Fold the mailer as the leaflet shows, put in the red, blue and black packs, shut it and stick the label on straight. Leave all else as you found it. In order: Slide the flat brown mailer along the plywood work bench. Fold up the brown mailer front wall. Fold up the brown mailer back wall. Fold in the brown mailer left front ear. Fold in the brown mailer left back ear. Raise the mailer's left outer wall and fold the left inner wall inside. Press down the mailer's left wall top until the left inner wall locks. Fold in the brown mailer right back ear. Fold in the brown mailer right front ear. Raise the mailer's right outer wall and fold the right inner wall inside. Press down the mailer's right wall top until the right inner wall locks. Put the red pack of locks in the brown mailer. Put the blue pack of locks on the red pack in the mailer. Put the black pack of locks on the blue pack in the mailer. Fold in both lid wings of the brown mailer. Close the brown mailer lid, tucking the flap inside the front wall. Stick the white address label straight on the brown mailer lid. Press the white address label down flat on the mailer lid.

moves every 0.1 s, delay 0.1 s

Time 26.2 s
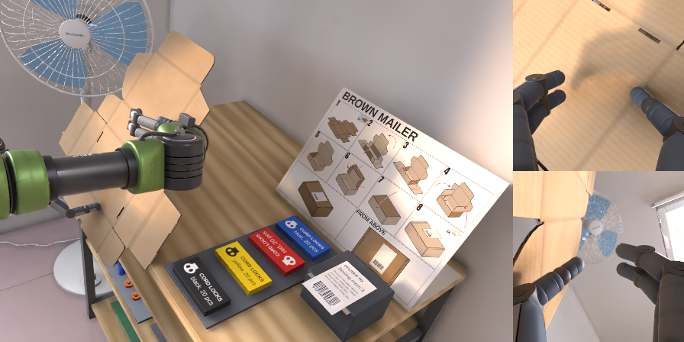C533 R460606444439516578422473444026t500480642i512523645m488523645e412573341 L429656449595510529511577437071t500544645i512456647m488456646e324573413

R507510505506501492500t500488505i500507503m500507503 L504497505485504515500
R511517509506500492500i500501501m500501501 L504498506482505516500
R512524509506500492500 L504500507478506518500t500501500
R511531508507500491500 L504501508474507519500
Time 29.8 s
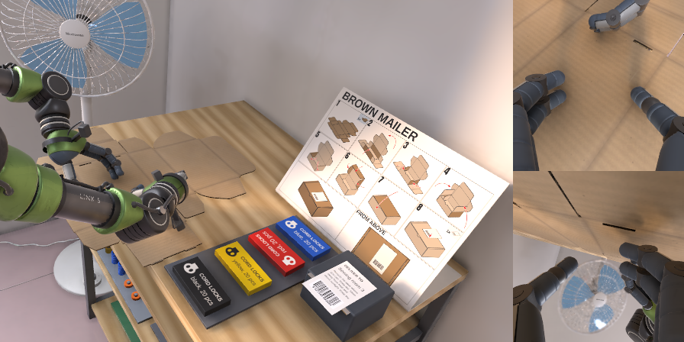C533 R463652451471552580421534449045t500468645i512531647m488531647e422569353 L433656454573566484471510405071t500545645i512456647m488457647e344571430

hold
hold
R500506499 L498505499500501501500m500498500
Ri500503501
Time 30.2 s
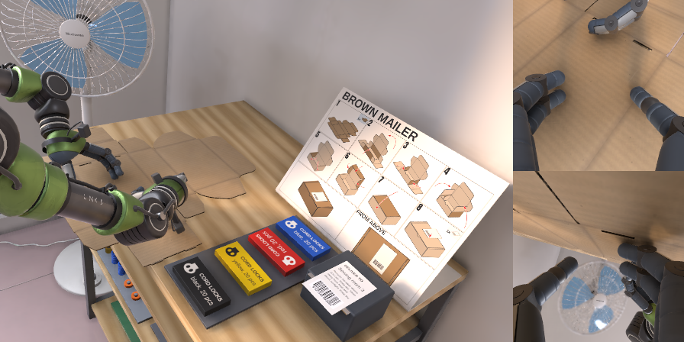C533 R463653451471551581421534449044t500468645i512529646m488531647e424568356 L433656454573566485471510405071t500544645i512456647m488456647e344571430

Ri500503502
hold
Ri500504502 L497500498
L496491497t500502501
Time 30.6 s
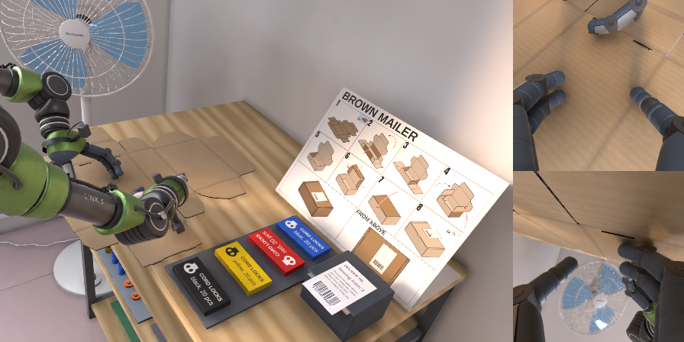C533 R463654451470551580421534449044t500468645i512529646m488531647e424568356 L433656454573566484471510405071t500544645i512456647m488456647e345571430

Ri500505502 L494487493505503498500t500497500i500503500m500502500
Ri500504503 L494487489515508491500t500492499i500506499m500506499
L492492484524512486500t500490499i500506500m500507500
Ri500505503 L490494481530516483500t500499500i500502500m500502500
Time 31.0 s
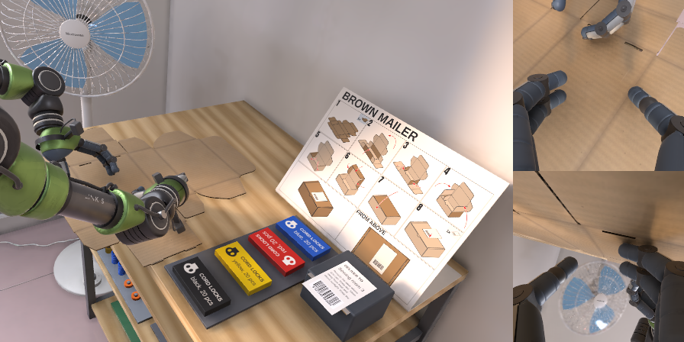C533 R463653451470552580421533449044t500468645i512529646m488531647e424568356 L431653451576564487467521408064t500540645i512460646m488458647e340572425

L488494478532518483500t500499500i500502500m500501500
Ri500506503 L486493476533520483500t500502500i500501500m500502500
L485494475532522484500t500497500i500502500m500502500
Ri500507503 L483495474532523486500t500488498i500508499m500509499
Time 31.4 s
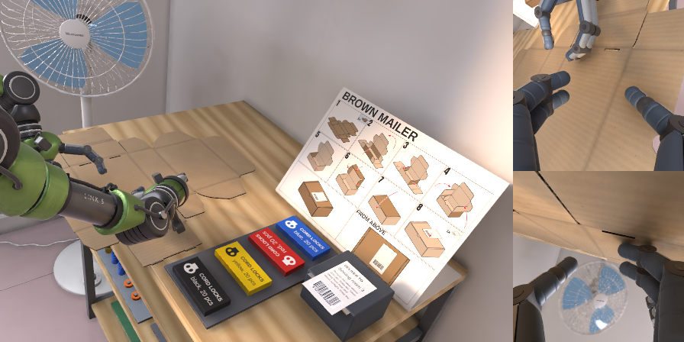C533 R463653451470552580421534449044t500468645i512529646m488531647e424568356 L427650444586550491458559431060t500538645i512462646m488461647e328573415

R499506499 L481498473531524487500t500496500i500505500m500505500
L480500473531525489500i500502500m500502500
Ri500508502 L478501473531527490500t500493499i500507499m500507499
L476502472533529491500t500500501i500502501m500503500
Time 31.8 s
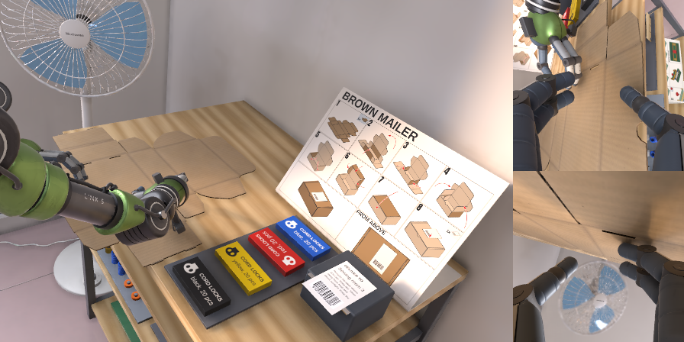C533 R463653451470552580421534449044t500468645i512529647m488531647e424568356 L420649434589541482455585471049t500533645i512467646m488466647e317572407

L478506476529526492500t500496500i500503500m500504500
L485513484520518494500t500503501i500500501m500500501
Ri500508502 L495520494511510497500
Ri500509502 L502527501
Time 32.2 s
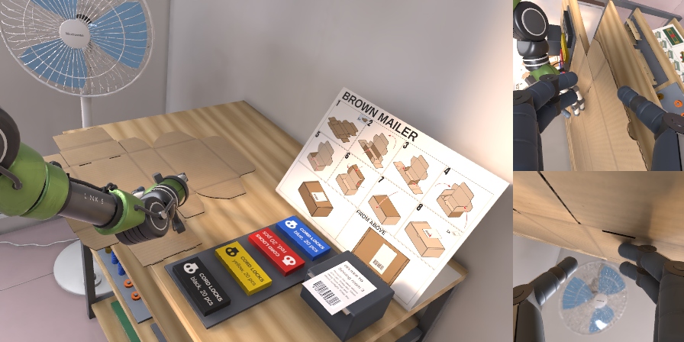C533 R463653451471552580421534449044t500468645i512529646m488531647e424568356 L413652427587540470462592511043t500530645i512470646m488469647e308570403

L509524507
L515515512
L518506515
Ri500509503 L518501516
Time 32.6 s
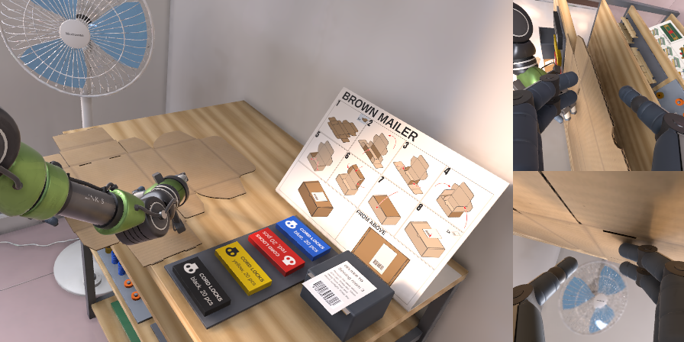C533 R463653451470552580421534449045t500468645i512530646m488531647e424568356 L416658429586540469462592514045t500531645i512470647m488469647e313571406

L514496512500500501500
L508488507501500502500
Ri500510503 L504479502501500503500
L502471500502500505500
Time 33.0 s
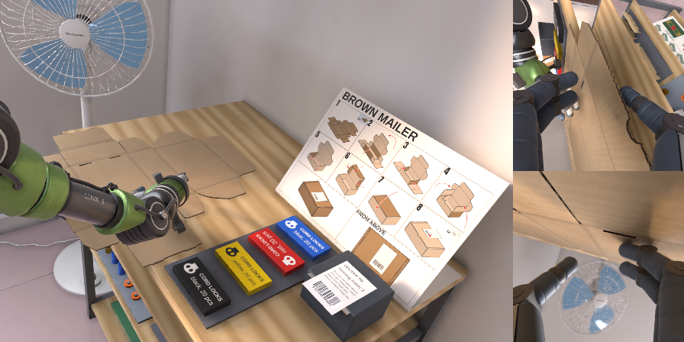C533 R463653451470552580421534449045t500468645i512530646m488531647e424568356 L420656433586541469461591514045t500531645i512470647m488469647e318572409

L507467503502500507500
L515465510503500509500
L525468516504500512500
L533474522505500515500t500494499
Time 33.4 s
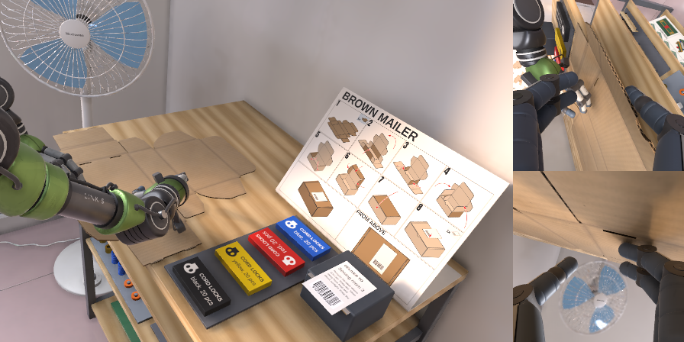C533 R463653451470551580421534449044t500468645i512529647m488531647e424568356 L423646434582550470453587517050t500537646i512470647m488469647e315572408

Ri500513502 L538485527506500519500t500492499
Ri500515502 L538496532507500521500t500492499
Ri500516502 L532503530507500520500t500493499
Ri500518502 L522505523506500515500t500496500
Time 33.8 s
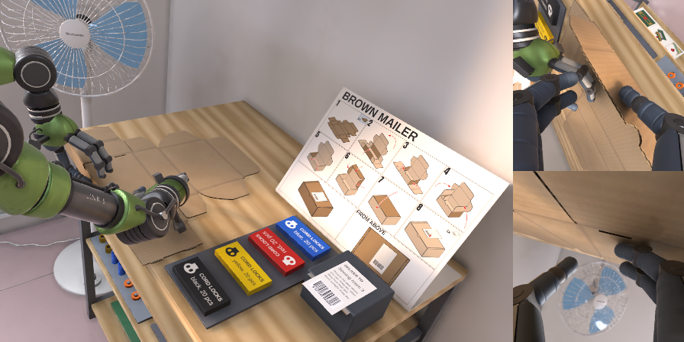C533 R463654452471552581421535449042t500468645i512525647m488531647e425568356 L434642442569568475436573523043t500530645i512470647m488469647e328573416

Ri500519502 L512504513
Ri500520502 L504501504502500502500
Ri500521501 L495498494499500495500t500501500
Ri500522501 L485495482496500487500t500501500
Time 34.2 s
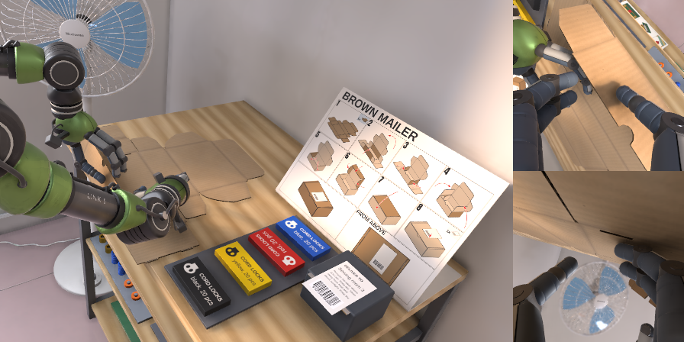C533 R464654452471551581421535450042t500468645i512525647m488531647e425568356 L438643446562575478429566525042t500528645i512470647m488469647e338573420

Ri500523501 L476495475494500482500t500501500
Ri500524501 L472498474494500481500t500501500
Ri500524501 L472503477495500483500
Ri500525501 L474509480496500486500
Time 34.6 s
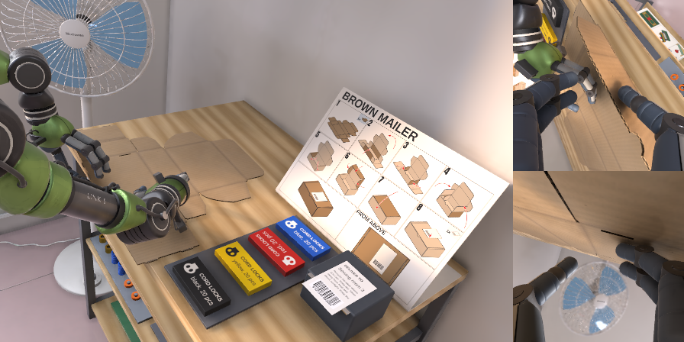C533 R464653452471551581421535450043t500468645i512527646m488531647e425568356 L430641439574561473442579520044t500531645i512470647m488469647e326573414

L479511485497500490500
Ri500524501 L487508491498500494500t500501500
Ri500524501
Ri500525501
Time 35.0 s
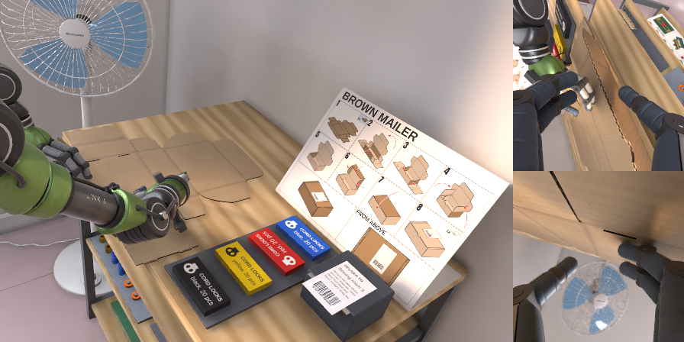C533 R464653452471551581421535450044t500468645i512529646m488531647e425568356 L424644435581551471452586517044t500531645i512470647m488469647e316572409

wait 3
Ri500525501
hold
L500500500
Ri500526501
Ri500526502
L500500499
hold
Ri500526501
R495502496 L499494499
R495493496 L498485499
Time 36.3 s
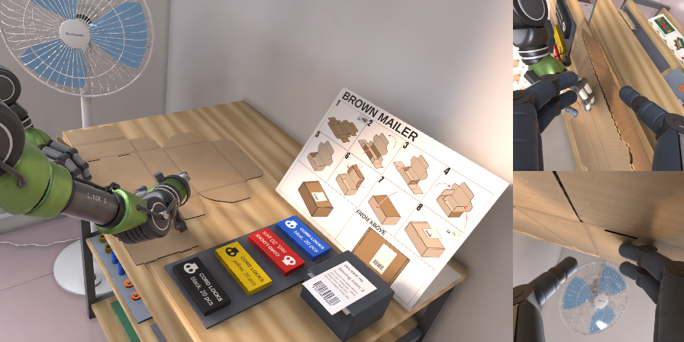C533 R464653452471551581421535450045t500468645i512530646m488531647e425568356 L424644434581551471452586517045t500531645i512470647m488469647e316572409

R496480494i500526501 L503481503496495501500t500503500i500497500m500498500
R500468490 L512484512489486504500
R505457489502499503500t500499500i500504500m500501500 L522490520482477506500t500505500i500495500m500496500
R510453490506498509500i500484500 L527494526479472508500
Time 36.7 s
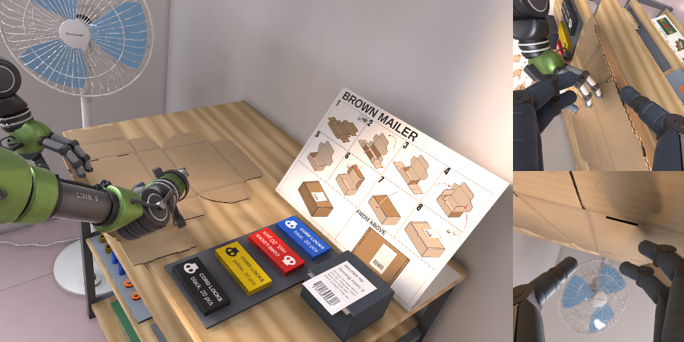C533 R463648451471552580421535449056t500468645i512553648m488531647e418571349 L425640436582551473450586510048t500533645i512468647m488468647e316572409

R513452489508496516500t500504499i500498499m500497499 L526497527478471510500t500505500i500495500m500495500
R515452486508494521500t500498500i500503499m500502500 L524500527477472512500
R515452479505493524500t500496500i500500499m500504500 L520502525477473514500t500506500i500495500m500495500
R516453472502492527500i500490499 L516504523477473515500
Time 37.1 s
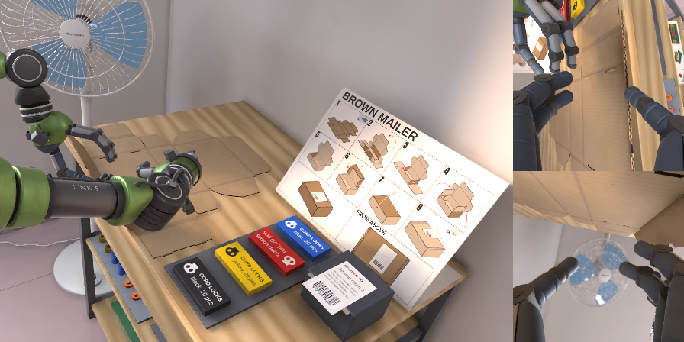C533 R467632447461541582419527448052t500469645i512548647m488530646e416572344 L435638445582556487443577471057t500538645i512464647m488464647e326573414

R516456466498493530500t500495500i500487499m500505500 L512506521478474517500t500507501i500495500m500495500
R518461462494495531500 L509509519478475519500t500506501
R519467461490498530500t500496500i500497500m500504500 L505510516478476521500t500508500i500495500m500495500
R519472462488500529500 L502510513478476523500
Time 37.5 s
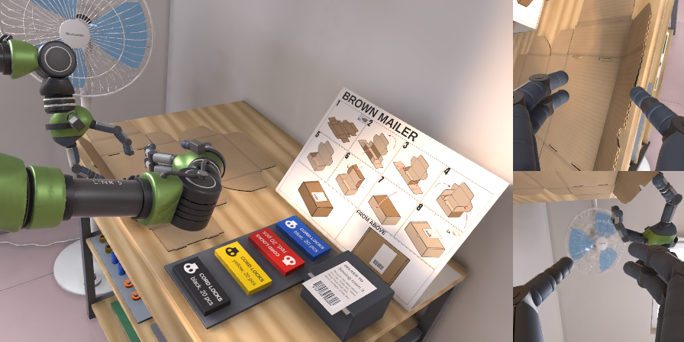C533 R472617436444525579419500442056t500463645i512539646m488535646e419571342 L439641452572569495444553436069t500545646i512459647m488459647e338573422

R516480470489502523500 L498509511478477524500t500507499i500495500m500495500
R509488482 L495507509479478526500
L494509506483483522500
L495514503489490514500t500498501
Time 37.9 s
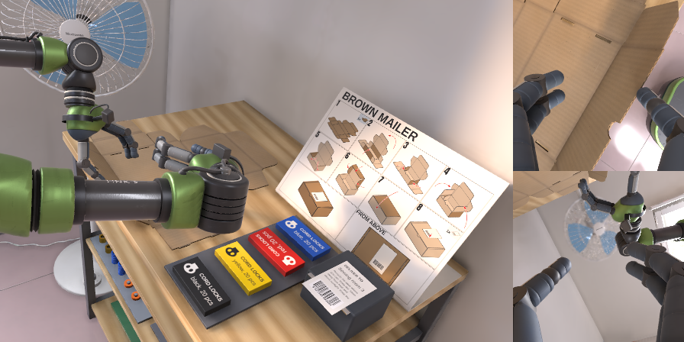C533 R477609425439517577422471445060t500461645i512539647m488538646e420571340 L439644457551586492455519412081t500552645i512454647m488454647e349570430

L497518501t500496501
L498518500
R499499499 L499513499t500496500
Lt500498500
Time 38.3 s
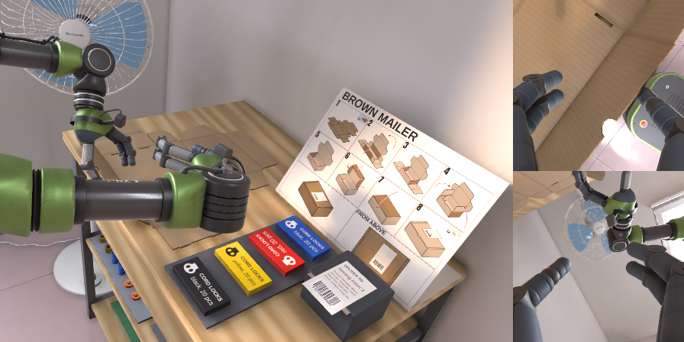C533 R477609425439517577422470445060t500461645i512539647m488538646e420571340 L438650457541591488462505408079t500550646i512453647m488454647e355568434

hold
hold
hold
L497487498
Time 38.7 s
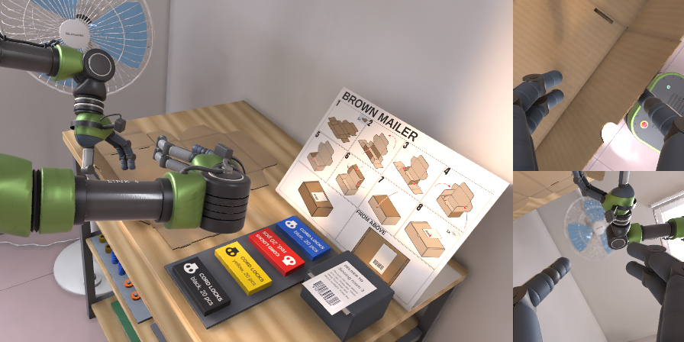C533 R477609425439517577422470445060t500461645i512539647m488538646e420571340 L438652457541591488462505408077t500548646i512453647m488454647e356568435

L495475497
L496466498
L499467500
L506476506500499500500
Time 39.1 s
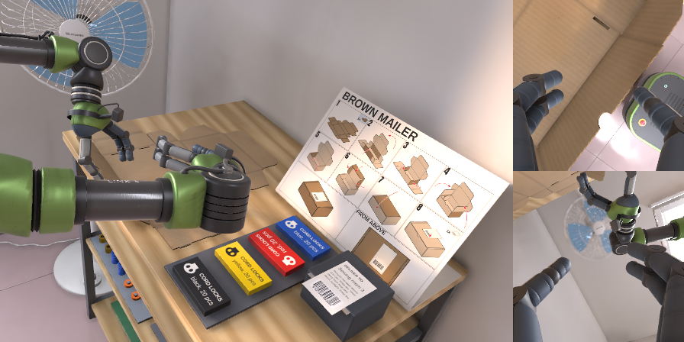C533 R477609425439517577422470445060t500461645i512539647m488538646e421571340 L437644457541591488462505408077t500548646i512453647m488454647e353569432

L512488512500498500500i500501500
L520496521500496500500t500499500
L526501526500495500500
L528509526
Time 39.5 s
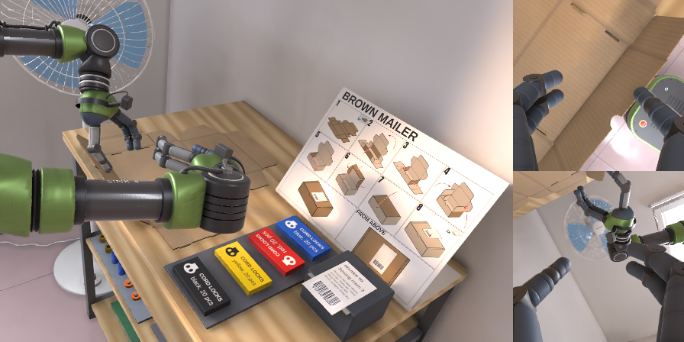C533 R477609425439517577422470445060t500461645i512539647m488538646e421571340 L442640461541591489465505407077t500548646i512454647m488454647e355568434

L527517523
L518525515
L509530507
L501531501
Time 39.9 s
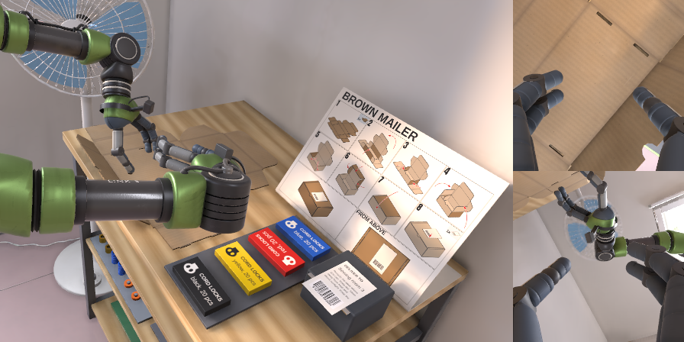C533 R478609425439517577422470445060t500461645i512539647m488538646e420571340 L451646469541591490467505406076t500547646i512454647m488454647e368561444

L498528499
L497521498
L498515498
L498508498
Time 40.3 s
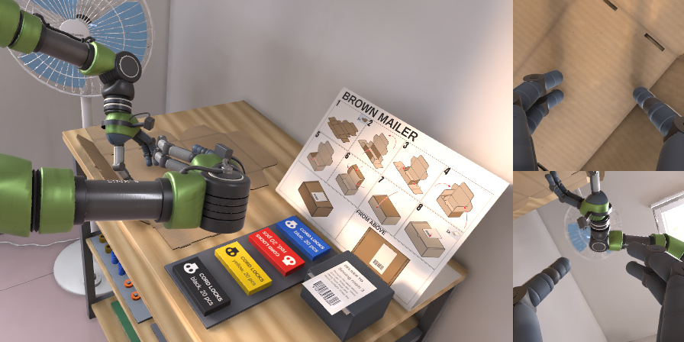C533 R477609425439517577422470445060t500461645i512539647m488538646e420571340 L451656468541591490467505406076t500547646i512454647m488454647e375555449

hold
hold
hold
L495503495m500501500
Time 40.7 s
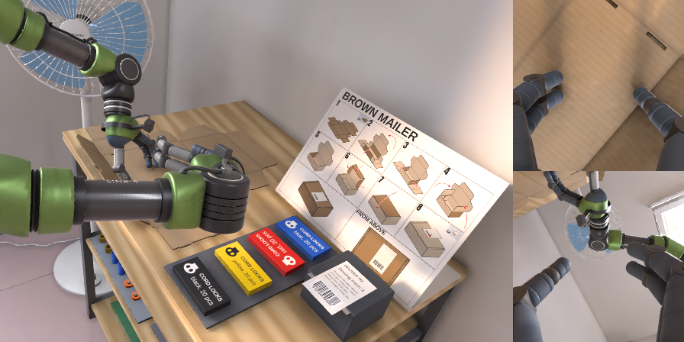C533 R477609425439517577422470445060t500461645i512539647m488538646e421571340 L451656468541590490467505406077t500547646i512454647m488453647e377553450

L491502491
L484502484
L477502477500499500500t500502500
L472502472
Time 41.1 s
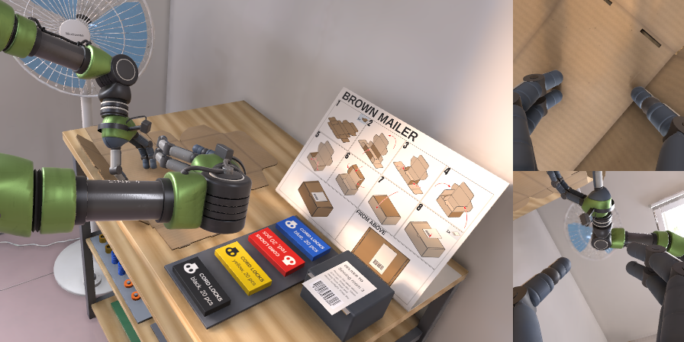C533 R478609425439517577422470445060t500461645i512539647m488538646e421571340 L449656466542590490467505406075t500545646i512454647m488452646e373557447

L471502471t500504500
L473502473m500503500
L477502476t500505500
L482502481
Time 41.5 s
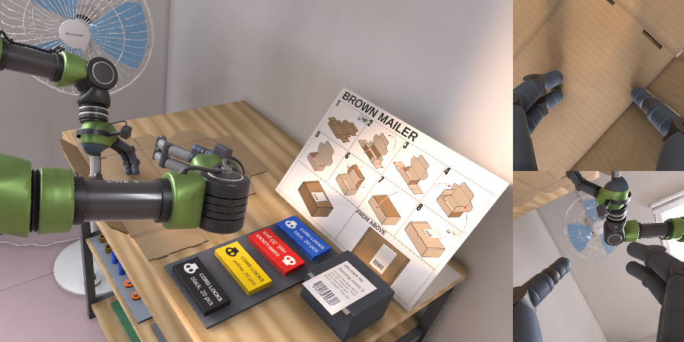C533 R477609425439517577422470445060t500461645i512539647m488538646e420571340 L440656458542590491468505405075t500546646i512454647m488453646e359566437

L486502486
Lt500504500
Lt500504500m500501501
hold
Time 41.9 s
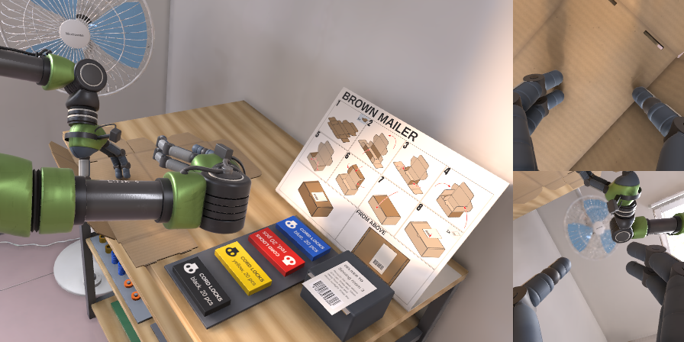C533 R477609425439517577422470445060t500461645i512539647m488538646e421571340 L436656454542590491468505405075t500547646i512454647m488454646e353569432

hold
L495502496500498501500t500504500
L494502494500497501500
L492502493500496501500
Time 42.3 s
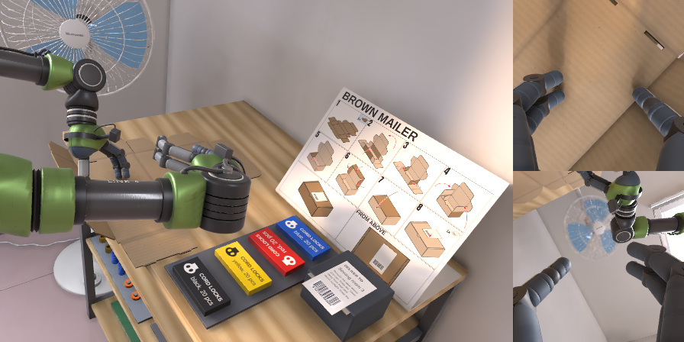C533 R477609425439517577422470445060t500461645i512539647m488538646e421571340 L436656454542590492469506405076t500547646i512454647m488455647e353569432

L492502493500496500500t500504499m500500501
hold
L495502496499498500500m500499500
L497500498t500504500
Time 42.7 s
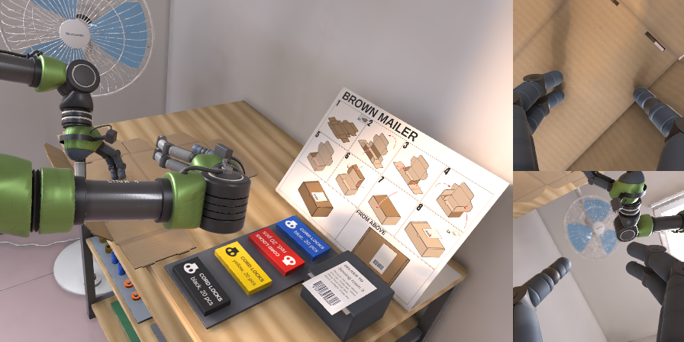C533 R477609425439517577422470445060t500461645i512539647m488538646e421571340 L435656452543590494473506404076t500548645i512454647m488454647e349570429

L499497500499500501500t500500501
L501495503500503501500m500501500
L503494507500506500500i500501500
L503494506t500493500i500505500m500505500
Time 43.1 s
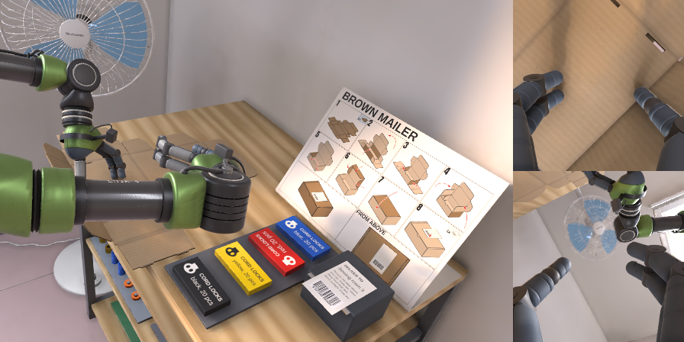C533 R477609425439517577422470445060t500461645i512539647m488538646e421571340 L435655453542591493471506404077t500548646i512454647m488454647e350570429

L501497504t500486499i500510500m500509500
Lt500498500i500502500m500502500
Lt500504500i500497500m500497500
hold
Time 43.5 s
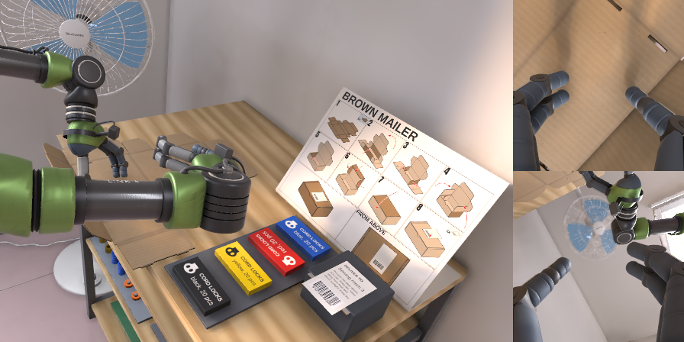C533 R477609425439517577422470445060t500461645i512539647m488538646e421571340 L436655454542590491468505405064t500540646i512460647m488459647e352570431

hold
hold
L500503498500502500500t500504500i500496500m500496500
L500506498500503500500
L500507498
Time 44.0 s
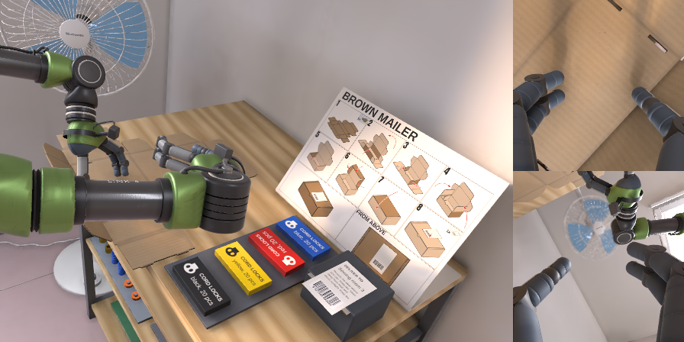C533 R477609425439517577422470445060t500461645i512539647m488538646e421571340 L436655454542590491468505405075t500547646i512455647m488455647e352570431

L499504498502501497500
L497502497507500491500
L495502495512500484500
L494502494517500478500
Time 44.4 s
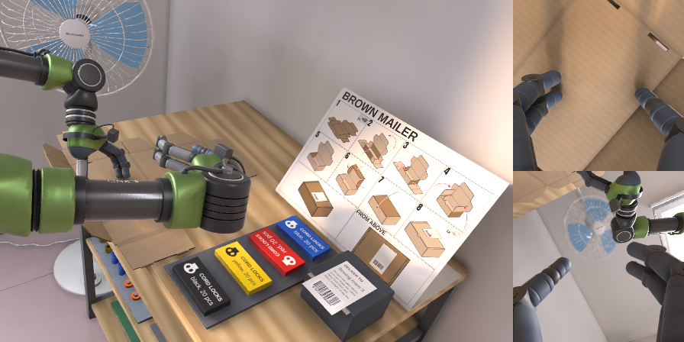C533 R477609425439517577422470445060t500461645i512539647m488538646e421571340 L436656454544589492466509406080t500550646i512452647m488452647e351570431

L493503494520499474500
L492504493523499471500
L493505494524499470500
L493506494524500470500
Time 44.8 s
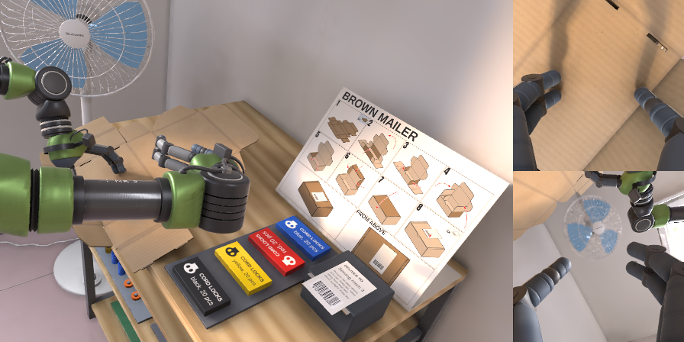C533 R477608425439517577422470445060t500461645i512539647m488538646e421571341 L434655452568573508472536411080t500549645i512452647m488451647e335573420

L494506496523500471500m500501500
L495506497522499472500t500503500m500502500
L497506497521499474500
L497506498520498476500t500504500m500503500
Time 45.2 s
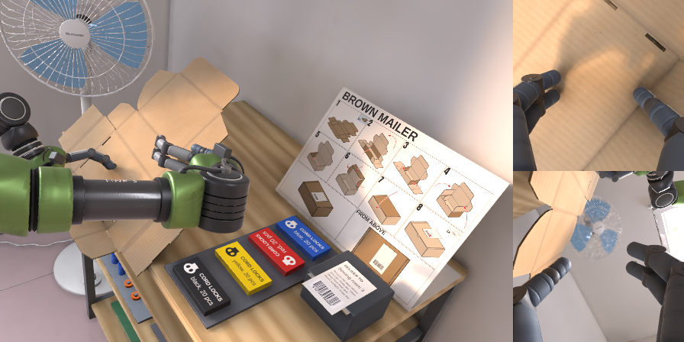C533 R477608425439517577422470445060t500461645i512539647m488538646e421571341 L432655450589541522490563423080t500547645i512452647m488450646e324573413

L498507499518498478500
L499505501514498483500t500504501m500504501
L500504503t500504501
Lt500504501
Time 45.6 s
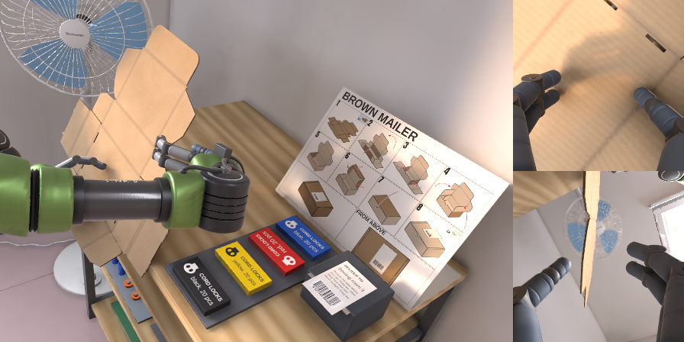C533 R477608425439517577422470445060t500461645i512539647m488538646e421571341 L430656449595511528510577437080t500548645i512452647m488450646e326573414

L503501504502499499500m500504501
Lt500504500
Lm500505501
hold
